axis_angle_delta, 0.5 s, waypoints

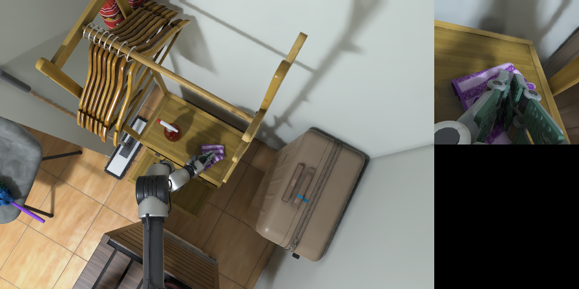R 860 77 478, 77 -28 -57, -29 -95 9, 5. Camera 704 -40 2202, 13 7 -99, 49 -87 1

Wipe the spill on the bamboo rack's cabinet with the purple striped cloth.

position: -0.1 4.5 -0.6; rotation: -0.15 0.30 0.94 0.2; gripper: 0.5
